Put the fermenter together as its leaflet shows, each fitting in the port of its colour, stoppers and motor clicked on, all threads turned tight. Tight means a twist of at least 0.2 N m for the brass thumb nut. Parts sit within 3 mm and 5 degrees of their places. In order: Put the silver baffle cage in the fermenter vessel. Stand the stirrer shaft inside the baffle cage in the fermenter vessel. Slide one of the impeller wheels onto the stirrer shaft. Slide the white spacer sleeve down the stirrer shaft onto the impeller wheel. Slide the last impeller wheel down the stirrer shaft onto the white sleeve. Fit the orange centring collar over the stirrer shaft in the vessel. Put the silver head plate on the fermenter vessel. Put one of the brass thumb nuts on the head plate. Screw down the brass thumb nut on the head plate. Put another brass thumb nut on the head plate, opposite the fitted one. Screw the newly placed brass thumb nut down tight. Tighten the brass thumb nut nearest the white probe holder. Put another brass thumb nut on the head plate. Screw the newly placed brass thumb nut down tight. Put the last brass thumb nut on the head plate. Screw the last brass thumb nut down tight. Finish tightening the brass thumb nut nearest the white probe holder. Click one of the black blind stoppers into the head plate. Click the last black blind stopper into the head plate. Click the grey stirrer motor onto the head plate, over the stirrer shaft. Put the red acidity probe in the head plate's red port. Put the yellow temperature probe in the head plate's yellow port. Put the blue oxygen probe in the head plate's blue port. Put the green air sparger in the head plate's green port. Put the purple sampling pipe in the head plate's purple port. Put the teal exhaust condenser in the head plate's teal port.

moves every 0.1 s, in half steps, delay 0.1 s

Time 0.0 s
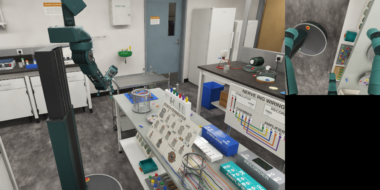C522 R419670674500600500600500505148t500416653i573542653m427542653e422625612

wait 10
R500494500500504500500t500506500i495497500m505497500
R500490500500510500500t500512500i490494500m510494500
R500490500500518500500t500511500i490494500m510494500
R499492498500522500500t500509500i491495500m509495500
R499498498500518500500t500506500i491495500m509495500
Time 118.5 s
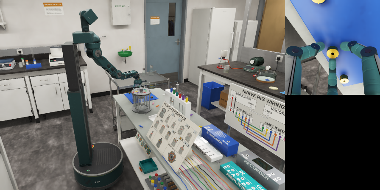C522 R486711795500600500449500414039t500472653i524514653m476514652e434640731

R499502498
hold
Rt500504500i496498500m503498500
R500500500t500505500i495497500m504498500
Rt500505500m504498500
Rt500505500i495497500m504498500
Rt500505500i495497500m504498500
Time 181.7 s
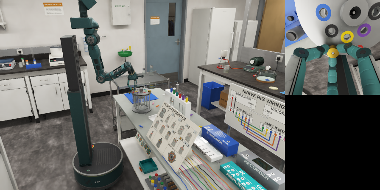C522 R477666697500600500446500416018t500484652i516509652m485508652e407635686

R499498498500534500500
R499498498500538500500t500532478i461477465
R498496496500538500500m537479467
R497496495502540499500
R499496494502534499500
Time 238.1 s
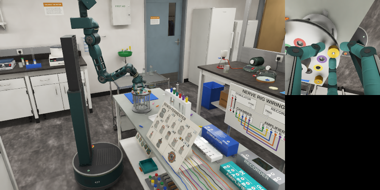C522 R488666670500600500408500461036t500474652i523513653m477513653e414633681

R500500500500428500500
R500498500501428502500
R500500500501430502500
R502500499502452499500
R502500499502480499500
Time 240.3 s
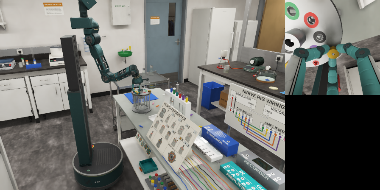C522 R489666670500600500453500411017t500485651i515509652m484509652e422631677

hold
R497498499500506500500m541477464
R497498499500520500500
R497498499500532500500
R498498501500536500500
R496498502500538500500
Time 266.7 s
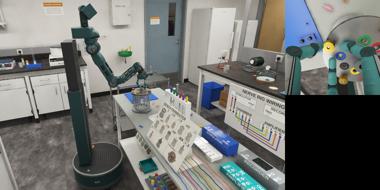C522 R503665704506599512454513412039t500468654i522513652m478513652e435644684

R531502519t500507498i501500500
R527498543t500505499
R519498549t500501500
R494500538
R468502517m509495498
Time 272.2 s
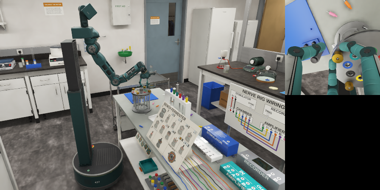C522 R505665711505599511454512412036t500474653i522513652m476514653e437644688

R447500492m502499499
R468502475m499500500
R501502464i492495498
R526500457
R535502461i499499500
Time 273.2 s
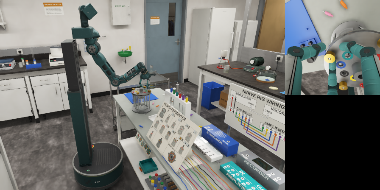C522 R508665708505599511454512412041t500475652i522513652m470517654e440642687

R469502519m509495498
R450504502
R447500490m502499500
R467502473
R500502462i492495498m499501500
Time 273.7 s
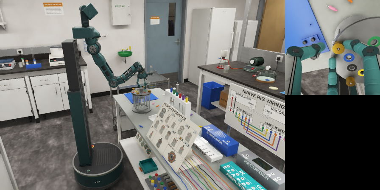C522 R499665708506599511454513412038t500474652i527515654m478513652e432646687

R524502458i494496498
R535502461i498499499
R536502487
R531502519t500508498i501501500
R527498543
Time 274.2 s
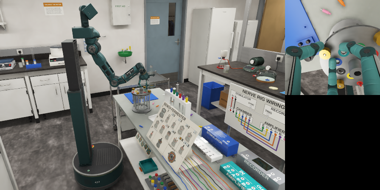C522 R507666704505599511454512412036t500473652i522513652m477513652e438643685

R519498549t500501500
R495500540m505497499
R469502519m509495498
R450502502m506496499
R448500489t500499500m502499500
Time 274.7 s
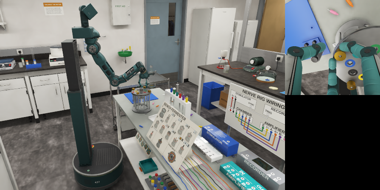C522 R503665712507599511454512412038t500474652i527515653m478513652e435645688

R469502472
R500502462i492495498m499501500
R524500458i494497499
R533502462i498499500
R536502487t500505499
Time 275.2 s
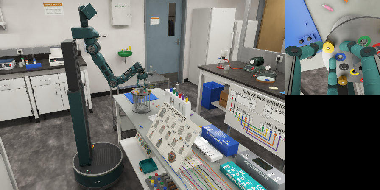C522 R503665703506599511454513412039t500468654i522513652m477513652e435644684

R531502519t500508498i501501500
R527498543
R519498549t500501500
R495500540t500499500
R470502521m510494498
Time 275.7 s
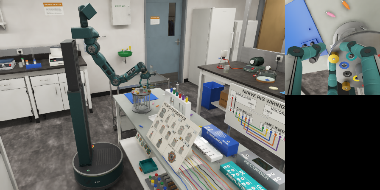C522 R507665710505599511454512412038t500475652i523513652m473515653e439642688

R451504503t500499500
R449500491m502499500
R480500481m499500500
R517502479i491495498
R527502487i492495498
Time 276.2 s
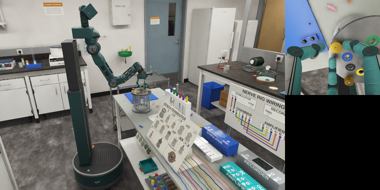C522 R502665708506599511454513412037t500474652i524514652m478513652e434645687

R518502496i497499500
Ri500500501
hold
hold
Ri502501500
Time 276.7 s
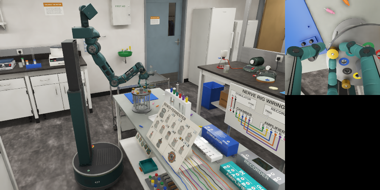C522 R504665707505599511454512412035t500474652i522513653m477513652e436644686

R499500503
R499500503
hold
hold
R486498493i499500500
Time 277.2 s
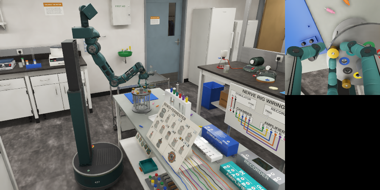C522 R504665708505599511454512412036t500474652i523514652m477513652e436644686

R479500483
R494502469
R518500463
R530500488
R533502518t500509498
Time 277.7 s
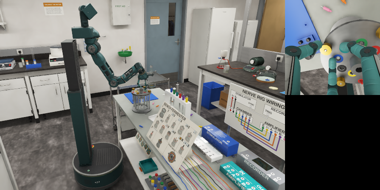C522 R504665703506599511454512412039t500470653i523513652m477513652e436644684

R529500542
R520498548t500501500
R494500538
R466502518m508495498
R449502504t500499500
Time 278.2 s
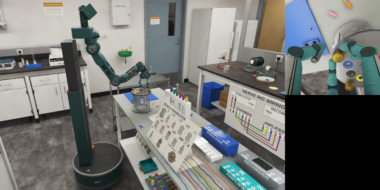C522 R505665711506599511454512412037t500474652i523513652m476514653e436644688

R450500493m501499500
R480502481
R515504475501498502500i489494497
R526502485501484502500i491495497
R516502497501470502500i497498499
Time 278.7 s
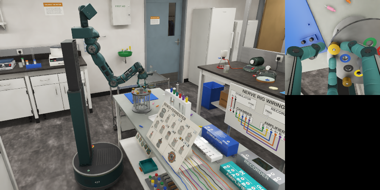C522 R503665707505599511458513410035t500474652i522513652m478513652e436644686

R507502501500462500500i501500500
R504500498500462500500i502501501
R498498496500476500500
hold
hold
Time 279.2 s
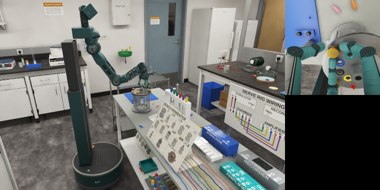C522 R503665707502599512482513403036t500474652i522513652m478513652e441641685

R501500502500500500500
Rt500503500i498499500m502499500
Rt500505500i496498500m504498500
hold
Rt500505500i496498500m504497500
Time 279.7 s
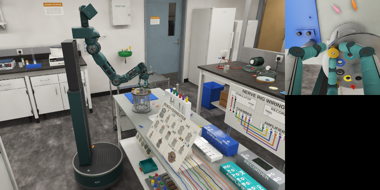C522 R504665708502599512482513402029t500478652i520511652m480511652e441641685

R500500500t500505500i496498500m504497500
Rt500505500i496497500m504497500
Rt500505500i500500499m505497500
Rt500506497i491495495m509495495
Rt500519489i475485483m525486483
Rt500524485i468482478m530483477
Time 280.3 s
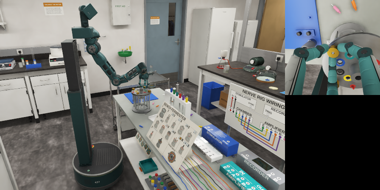C522 R504665708502599512482513403021t500483653i518510652m484509653e441641685

hold
Rt500524486i469482478m531482476
R500498500500502500500t500527483i466481474m535480472
R498498501500516500500t500529480i463479469m537479467
R497498499500530500500t500531478i462478467m539478464
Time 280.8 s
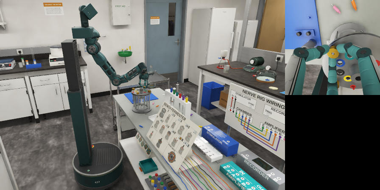C522 R504666708503599512477512403018t500484651i516509651m485509652e440642685

R497498499500536500500t500530479
R497498499500538500500m539478465
R497498499502538499500
R497498499502538499500
R497498499499538498500
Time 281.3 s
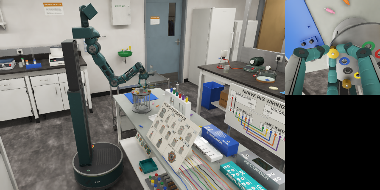C522 R504666708506599511447512416018t500484651i516509651m485509652e434645687

R496498502499540498500
R496498502500540500500
R496498500500538500500
R496498500502538499500
R496498502502538499500
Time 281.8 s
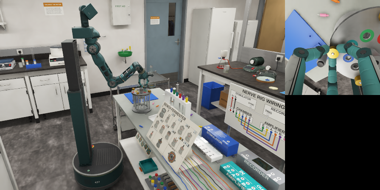C522 R504666707509599508422512438018t500484651i516509651m485509652e430647689

R496498502500530500500
R498498501500522500500
R501498502499516498500i463479469m537479467
R503498501499514498500
R503498501502514499500
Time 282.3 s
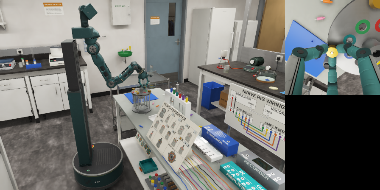C522 R503666707511599505412512453017t500482652i515509651m487508651e427648690

R503498501502514499500
hold
R503498501500506500500
hold
Rt500533478m535479468
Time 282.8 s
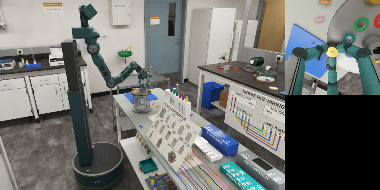C522 R503666708511599505410512458018t500482652i515509651m487508651e427648691

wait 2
Rt500518491i479488488m520488487
Rt500499500i499500500m501500500
Ri501500500m499500500
Rt500499500m499501500
Rt500499499i501500499m499500499
Rt500498499i501501499m499501499
Rt500494500i505503500m494503500
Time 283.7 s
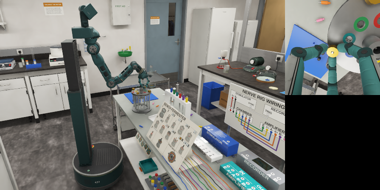C522 R503665708511599505409512459024t500479652i518510652m484509652e427648691

Rt500495501i506503501m493504500
Ri504502501m494503501
hold
hold
R500498500
R500498500500484500500
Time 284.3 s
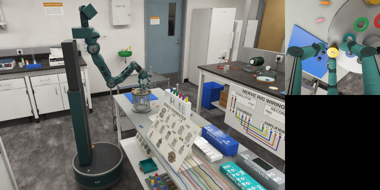C522 R503666708511599505409512459036t500474652i523513652m477513652e427648691

R500500500500458500500
R501502497500440500500
R503502496500434500500
R504500498500432500500
R502500499500432500500
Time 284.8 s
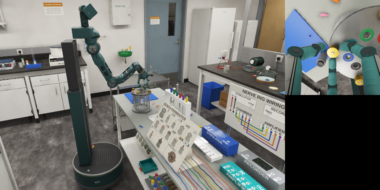C522 R504666708508599509436512424036t500474652i523513652m477513652e433646687

R500500500500432500500
R502500499501432502500
R502500499501448502500
R502500499500474500500
R500500500500494500500
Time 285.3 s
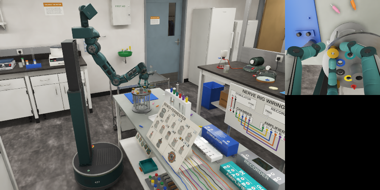C522 R504666707502599512485512402036t500474652i523513652m477513652e441641685

hold
hold
Rt500505500i496498500m504498500
hold
Rt500505500m504498500
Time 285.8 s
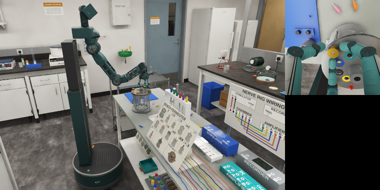C522 R504666708502599512485512402033t500476652i521512652m478513652e442641685

Rt500505500i496498500m504498500
Rt500505500i496498500m504498500
Rt500505500i496498500m504498500
Rt500501500i499500500m501500500
Rt500513494i484490491m516491491
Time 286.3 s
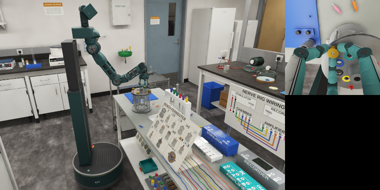C522 R504666708502599512485512402023t500482653i518510653m482510653e442641685

Rt500525484i469482477m531482477
Rt500533476i460477464m540477464
Rt500530479i464479469m537479469
Rm537479469
R497498499500508500500t500530479i463479468m539478467
R497498499500524500500m539478466
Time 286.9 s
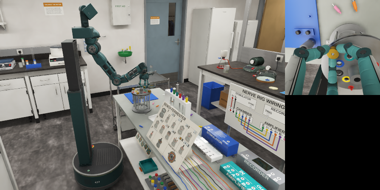C522 R504666708502599512485512402018t500485651i516509651m484509651e441641685

R497498499500536500500
R497498499502540499500
R500498500502540499500m537479467
R500498500500538500500
R501498497499538498500t500531479i461478467m535480469
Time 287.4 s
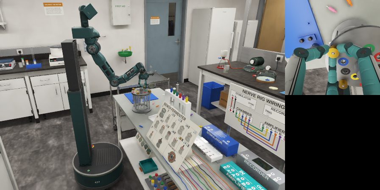C522 R503666708505599511456512411017t500485651i517510651m486508650e435644686

R501498497499540498500
R500498496500540500500
R500498496500540500500
R499498494502534499500t500529480i460477466m534481471
R499498494
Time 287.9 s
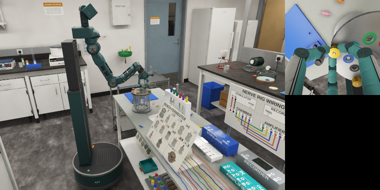C522 R504666708509599508429512430017t500486651i518510652m487508650e430647688

hold
hold
R499500498500500500500m535481471
Ri460476465m535482471
Rm535482471
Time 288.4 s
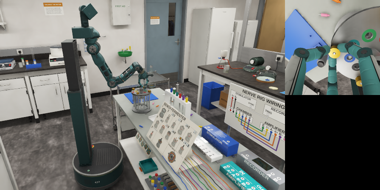C522 R504666708510599508428513432017t500486650i518510652m487508650e430647689

Rm535482471
R500498496t500518489i473484482m523488485
R499498494501506502500t500503498i495497498m505498498
Rt500499500i500500501m499500500
R499498494t500499500i501500500
R499500494500504500500t500499500i501501500m499501500
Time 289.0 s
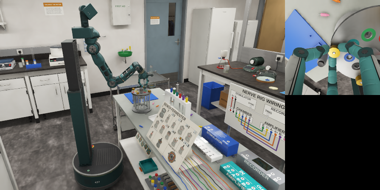C522 R504666708509599508427512433022t500483652i520511653m485509651e430647688

R500500496t500499499i502501499m499501499
Rt500494499i504502499m495503500
Rt500492500i503502500m493504501
Rt500492501
Rt500496501m497502501
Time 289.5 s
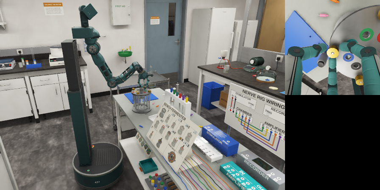C522 R504666707509599508426512434035t500474652i523513652m478513651e430647688

Rt500499501
hold
R500494500
R500478500m500500501
R502466495500498500500
R506470484499492503500
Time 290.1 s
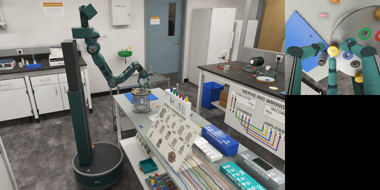C522 R504662707509599508426512434037t500473652i523513652m477513653e432646688

R514480469497484504500
R523490450495474504500
R529496435494466505500
R531496430492462506500
R530496433492462506500
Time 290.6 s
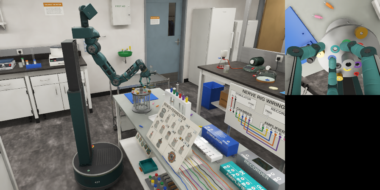C522 R509659694504600505444506417037t500473652i523513652m477513653e443639682

R527498436494464505500
R525504444493470503500
R516514464495480503500
R508524481498490501500
R503534492
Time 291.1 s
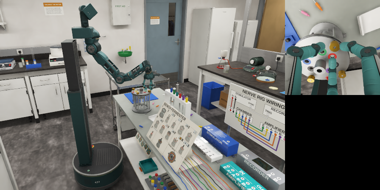C522 R515661681500600501465500406037t500473652i523513652m477513653e451633676

R499532498
R498518501497500499500
hold
hold
hold
